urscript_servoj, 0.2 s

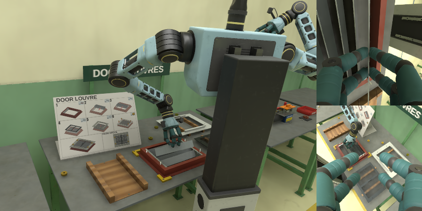R joints 7 72 44 115 132 -105 60, 326 -309 616, 20 73 -65, 96 -27 -1, 30, tips 19 -23 131, 19 23 131, -19 23 131, -19 -23 131. L joints 52 37 -103 97 91 -67 75, 223 102 94, -57 -16 -81, -76 -27 59, 0, tips 18 5 130, 19 -7 131, -19 -7 130, -19 5 130. Torso joints 894. Base. Camera -759 504 685, 90 -27 -35, -26 -96 9
servoj([0.1169, 1.2513, 0.7654, 2.0053, 2.3105, -1.8368, 1.0426]) # right
rq_move(187) # right
set_thumb([0.019, -0.023, 0.131]) # right
set_index([0.019, 0.023, 0.131]) # right
set_middle([-0.019, 0.023, 0.131]) # right
set_ring([-0.019, -0.023, 0.131]) # right
servoj([0.9096, 0.6527, -1.7991, 1.6900, 1.5888, -1.1780, 1.3039]) # left
rq_move(255) # left
set_thumb([0.018, 0.005, 0.130]) # left
set_index([0.019, -0.007, 0.131]) # left
set_middle([-0.019, -0.007, 0.130]) # left
set_ring([-0.019, 0.005, 0.130]) # left
set_torso([0.894])
set_base([0.000, 0.000, 0.0000])

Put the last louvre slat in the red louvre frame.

servoj([0.1162, 1.2481, 0.7674, 2.0088, 2.3102, -1.8371, 1.0447]) # right
rq_move(186) # right
set_thumb([0.019, -0.023, 0.132]) # right
servoj([0.8783, 0.5714, -1.8002, 1.6149, 1.5730, -1.1520, 1.3141]) # left
set_thumb([0.018, -0.014, 0.119]) # left
set_index([0.019, 0.023, 0.111]) # left
set_middle([-0.019, 0.020, 0.112]) # left
set_ring([-0.019, -0.023, 0.111]) # left
set_base([0.000, 0.000, -0.0002])
